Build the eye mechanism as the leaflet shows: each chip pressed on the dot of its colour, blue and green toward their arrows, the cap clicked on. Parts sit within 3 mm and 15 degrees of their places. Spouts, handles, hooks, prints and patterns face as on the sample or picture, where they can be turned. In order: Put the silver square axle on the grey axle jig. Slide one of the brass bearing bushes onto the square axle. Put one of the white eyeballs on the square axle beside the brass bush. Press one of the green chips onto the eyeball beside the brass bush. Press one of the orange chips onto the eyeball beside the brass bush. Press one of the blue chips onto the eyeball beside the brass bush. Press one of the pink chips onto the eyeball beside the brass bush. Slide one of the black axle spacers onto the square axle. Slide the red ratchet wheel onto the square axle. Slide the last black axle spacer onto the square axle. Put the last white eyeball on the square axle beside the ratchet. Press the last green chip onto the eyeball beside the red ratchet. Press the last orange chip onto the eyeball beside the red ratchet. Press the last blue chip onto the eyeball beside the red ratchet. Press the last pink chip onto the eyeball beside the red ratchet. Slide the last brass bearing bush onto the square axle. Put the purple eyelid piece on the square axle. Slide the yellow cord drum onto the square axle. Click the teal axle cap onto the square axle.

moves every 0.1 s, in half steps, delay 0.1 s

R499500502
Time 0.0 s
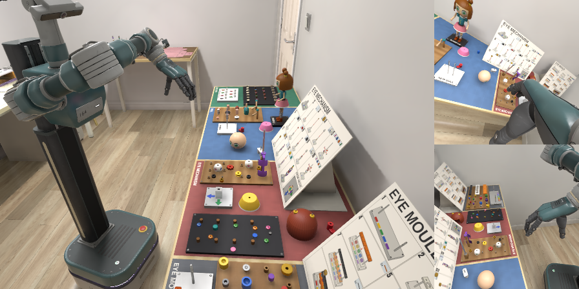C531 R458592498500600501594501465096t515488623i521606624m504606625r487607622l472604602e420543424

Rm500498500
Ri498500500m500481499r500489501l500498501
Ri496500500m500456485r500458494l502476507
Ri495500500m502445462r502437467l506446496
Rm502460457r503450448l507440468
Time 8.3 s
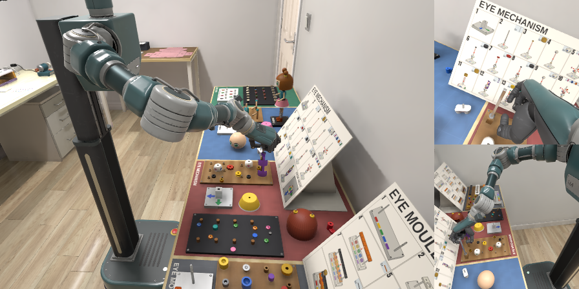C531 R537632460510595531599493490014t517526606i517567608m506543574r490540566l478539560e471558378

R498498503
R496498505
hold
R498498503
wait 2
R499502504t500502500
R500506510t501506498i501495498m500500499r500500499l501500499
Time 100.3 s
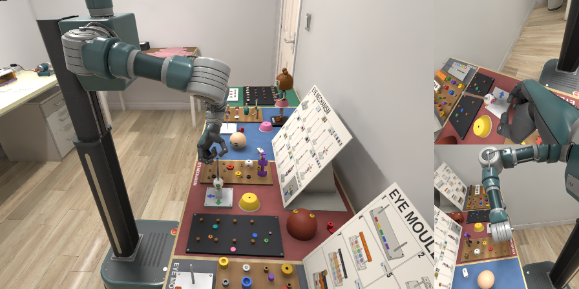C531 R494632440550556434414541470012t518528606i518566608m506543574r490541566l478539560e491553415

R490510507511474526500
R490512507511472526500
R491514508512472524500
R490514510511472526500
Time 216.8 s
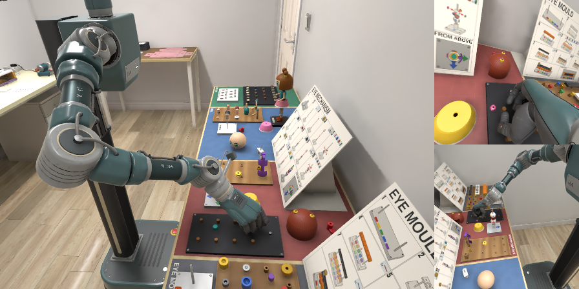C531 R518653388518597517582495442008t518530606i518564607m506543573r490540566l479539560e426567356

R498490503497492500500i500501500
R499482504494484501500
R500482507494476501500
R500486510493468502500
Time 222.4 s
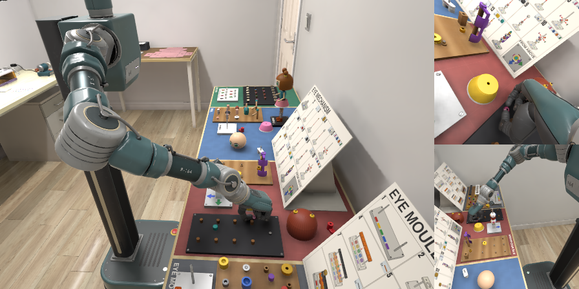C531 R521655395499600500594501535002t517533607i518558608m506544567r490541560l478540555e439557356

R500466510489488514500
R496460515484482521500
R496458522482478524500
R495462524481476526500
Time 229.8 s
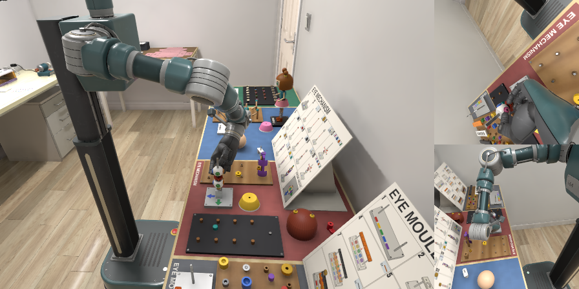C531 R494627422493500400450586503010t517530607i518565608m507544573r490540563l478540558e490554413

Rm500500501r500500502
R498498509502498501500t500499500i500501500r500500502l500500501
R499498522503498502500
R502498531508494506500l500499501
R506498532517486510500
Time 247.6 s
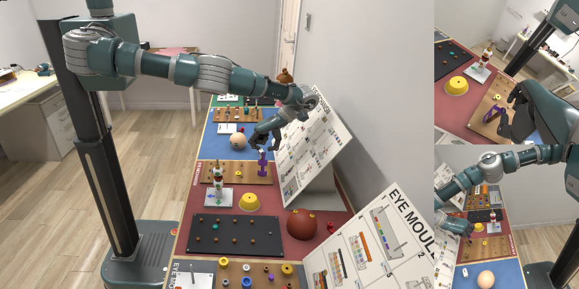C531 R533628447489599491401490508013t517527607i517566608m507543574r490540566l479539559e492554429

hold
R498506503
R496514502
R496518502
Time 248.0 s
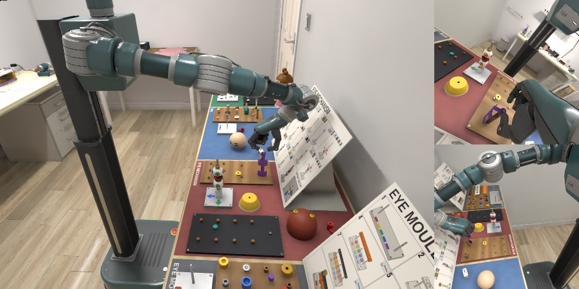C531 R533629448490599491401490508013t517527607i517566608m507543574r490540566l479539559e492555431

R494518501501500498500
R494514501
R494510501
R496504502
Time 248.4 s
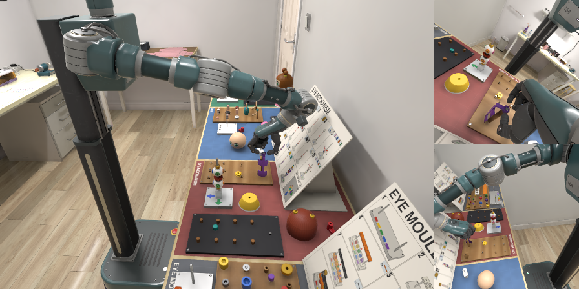C531 R533633447490599492401491508013t517527607i517566608m507543574r490540566l479539559e492558432

hold
hold
hold
Rt500505500i501495500
hold
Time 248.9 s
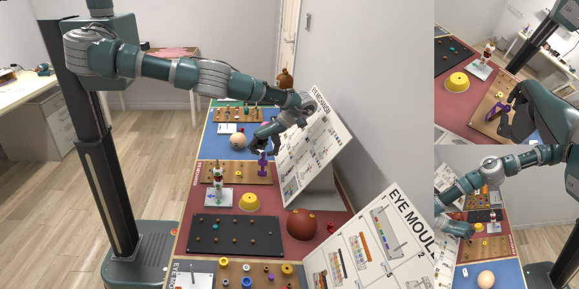C531 R533633448490599492401491508013t517527607i517566608m507543574r490540566l479539559e492558432

Ri501495500
Rt500502500i500495500
Rt500497500i500495500
Rt500498499i500499499
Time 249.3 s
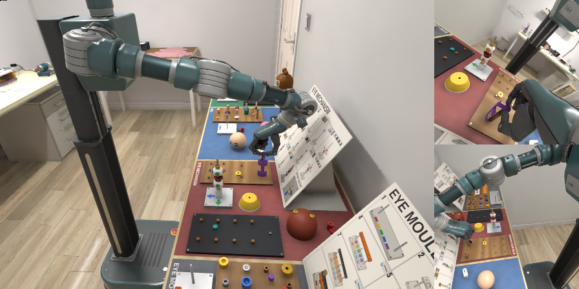C531 R533633448490599492401491508006t517531607i518559609m507543574r490540566l479539559e492558432

Rt500502498i500498498m500500499r500500499l500500499
Rt501505498i501495497m500500497r500500497l500500497
Rt501506498i501494497
Rm500500497r500500497l501500497
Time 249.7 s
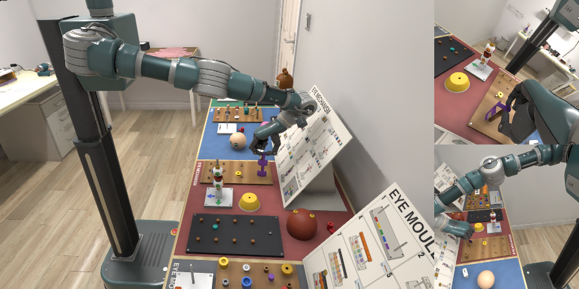C531 R533633448490599492401491508004t518532605i518559607m507543571r490540564l479539557e492558432

Rt500506498i501493497m500500497r500500497
Ri501492497m500500497r500500497l501501498
Rm500500497r500500497l500500498
Rm500500497r500500497l500500498
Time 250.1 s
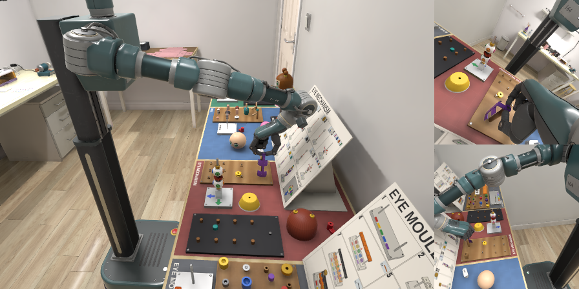C531 R533633447490599492401491508003t518533606i518558608m507543568r491540561l479540555e492558432

hold
Rt500503498i501494497m500500497r500501498l500501498
Rt500501499i501496498m500501498
R495498504r499502500
Rt499501499m500501501l500501501
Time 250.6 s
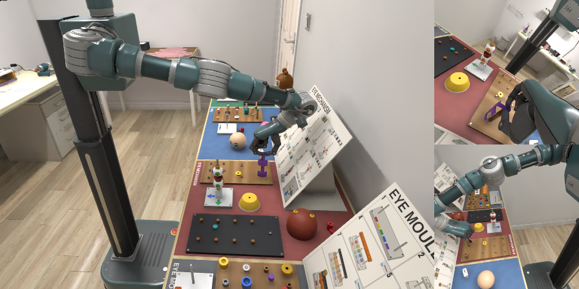C531 R533633448490599492401491508004t518533606i518559608m507544565r490542558l478541552e492558432

Rl500500501
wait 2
R492482497
R488462486
R478444463t500502498
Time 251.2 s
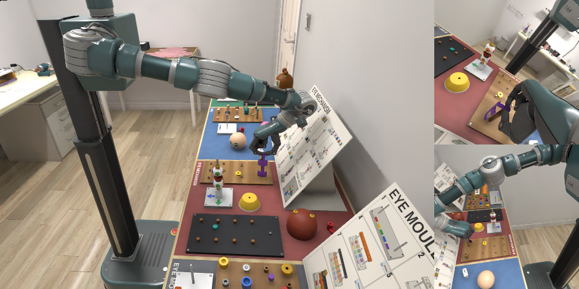C531 R533631447490599492401491508004t518532606i519558608m507545565r490542558l478541553e492554427

R467438440t500503498i501495497e494438398
R461438426m500500499r500501499e485438396
R457440420t500503499i501494497r500501498l500501499e478444403
R454444421499502502500t500504498i501493496m500500498
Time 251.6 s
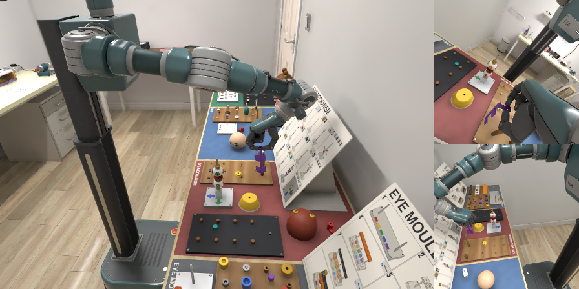C531 R527619434491599492401491507004t518533606i519559608m507545565r490542558l478541553e489541404

R449450422t500505498i501492496l500501499
R442458424
R432466427e448470416
R419484444r500501499e443476422
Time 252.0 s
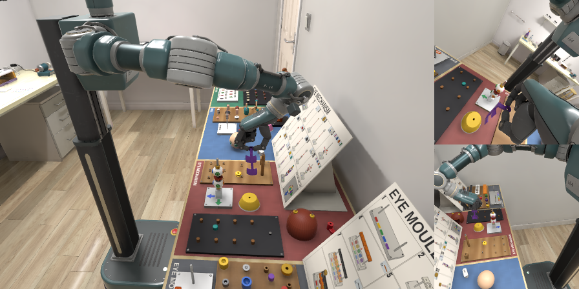C531 R516609417491599491401491508003t517533606i518558608m507545563r490543557l478542551e479533385

R408502469e446484435
R409520502
R420528530
R449528544
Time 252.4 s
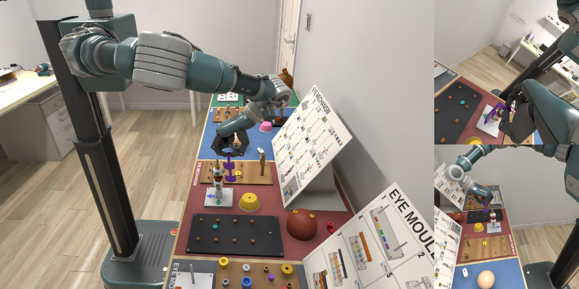C531 R498610412491599491401491508003t517533606i518558608m507545563r490543556l478542551e470532374

R476522542502500501500
R492512527
hold
R499498502500500500500
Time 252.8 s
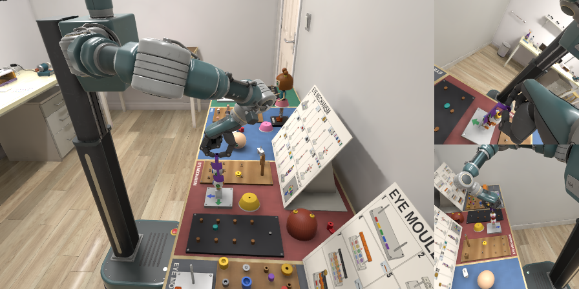C531 R493614419490599492401491508003t517533606i518558608m507545563r490543556l478542551e471534375

hold
R499500502
R499504502494498501500
R499506502490498500500
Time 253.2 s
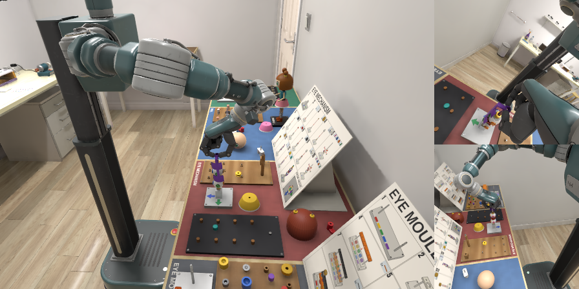C531 R493614419490599491401491508003t517533606i518558608m507545563r490543556l478542551e471534376

R499506502490498500500
R499506502
R499508502
R499508502e502502501
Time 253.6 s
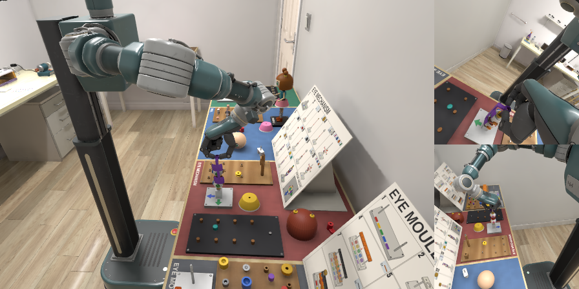C531 R494616418490598486401491507003t517533606i518558608m507545563r490543556l478542551e473535377

Re502498504
hold
hold
hold
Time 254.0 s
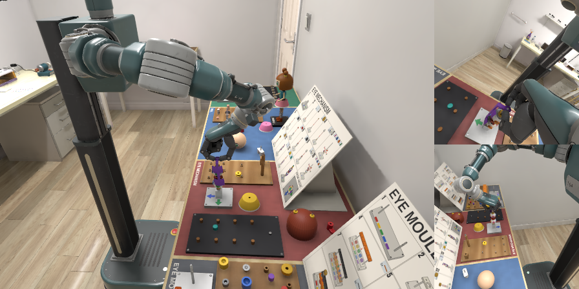C531 R494617418490598486401491507003t517533606i518558608m507545563r490543556l478542551e473534378

R496500502
hold
R498506503
R498518503
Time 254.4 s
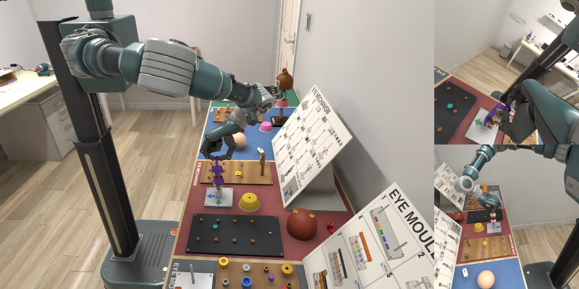C531 R494617418490598486401491507003t517533606i518558608m507545563r490543556l478542551e473535378

R499524502
R499522502
R499514502
hold
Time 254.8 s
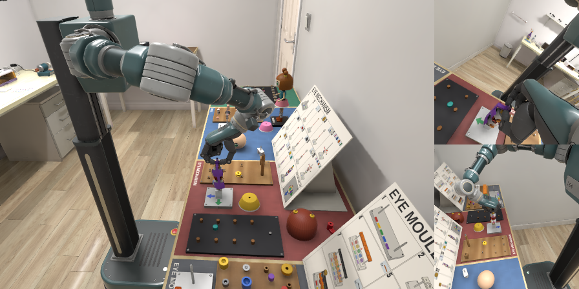C531 R494622418490598486401491507003t517533606i518558608m507545563r490543556l478542551e474537378

hold
hold
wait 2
R500500503
hold
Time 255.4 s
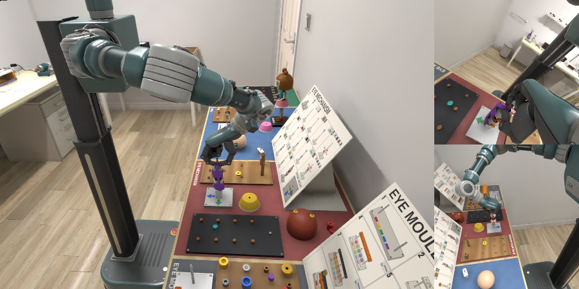C531 R494622418490598486401491507003t517533606i518558608m507545563r490543556l478542551e474537378

R500500503
hold
hold
Rt500504498i501493496
R498500503t500502499i501497498
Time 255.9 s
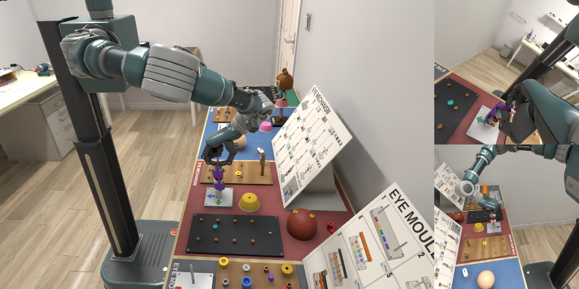C531 R494622419490599486401491507003t517533606i518559608m507545563r490543556l478542551e474538379

Rt500499500i500501500
hold
Rt500498500i500501500
Rt500497501i500502500
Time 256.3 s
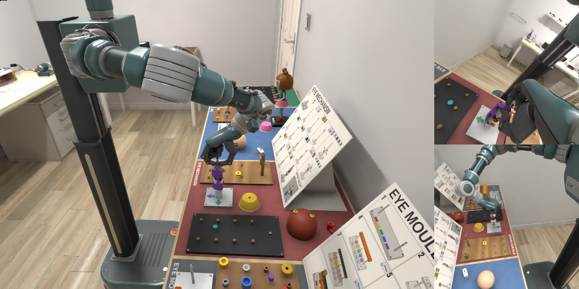C531 R494622419490598486401491507005t517532606i518560608m507545563r490543556l478542551e474538379

Rt500495500i499505500m500500501r500500501
Rt500494501i499507500m500499505r500500503l500499501
Rt500498499i499504499m500498507r500498505l501497504
R498498503m500499507r500496505l501498506
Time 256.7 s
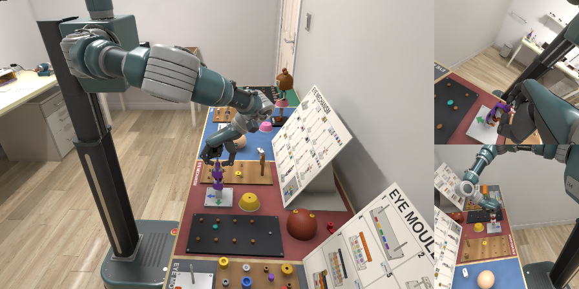C531 R494622419490598486401491507014t517526607i517566608m507544566r490543558l478541552e474538379

R499496514t500499500i500503500m499500506r500498505
R500494530r500499505l500500503
R505498544500490500500i500502500l500500502
R510504550500478497500e534502545
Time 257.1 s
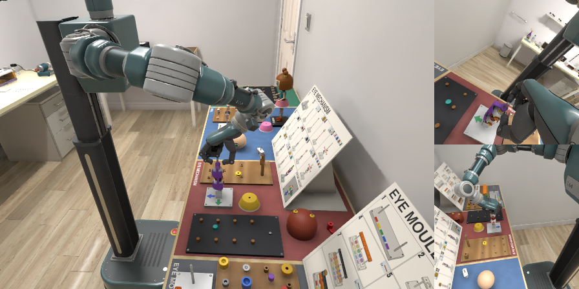C531 R494622422490598486401491507016t517525607i517569608m506543573r490540565l478539558e476538382

R516512552500470497500m500500501l501500501e539504554
R520520553500466497500e540508563
R524530551498464496500
R527536548498462496500
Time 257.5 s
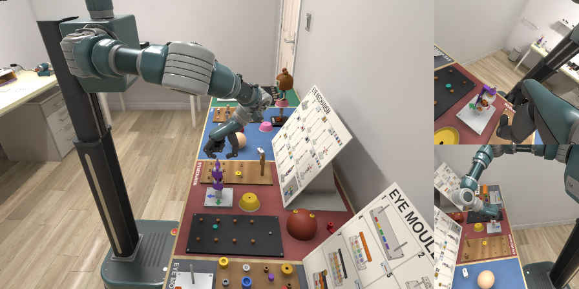C531 R499626434496599484402493481016t517525607i517569608m506543574r490540566l479539559e485540395

R529540544499462494500
R530544540499464494500
R530550537499464494500
R529554534499464494500
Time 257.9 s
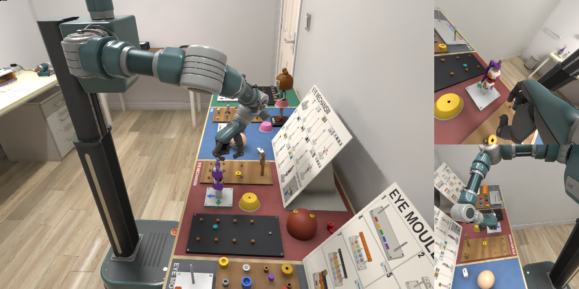C531 R506635442503598483410495456016t517525607i517569608m506543574r490540566l479539559e490546408

R526556529499464492500e508546549
R522558524499464492500e503546540
R514552515499468494500e498542526
R507538508499476494500e496540515
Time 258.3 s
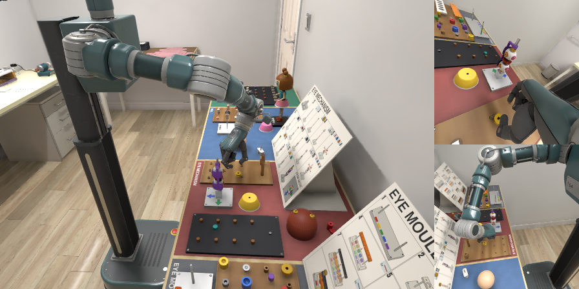C531 R511646447511598484422498437016t517525607i517569608m506543574r490540566l479539559e491555416

R502522504500486497500e495528504
hold
hold
hold
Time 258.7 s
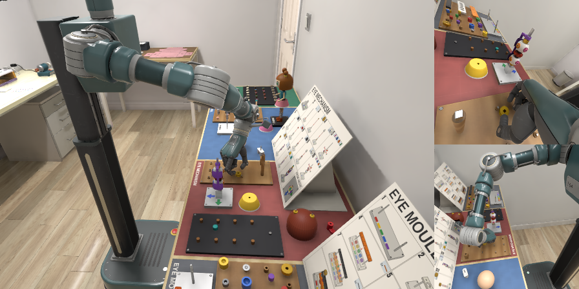C531 R512650448513598485428499430016t517525607i517569608m506543574r490540566l479539559e490558417

R498506503
R498514503
R499518502
R499518502500500497500
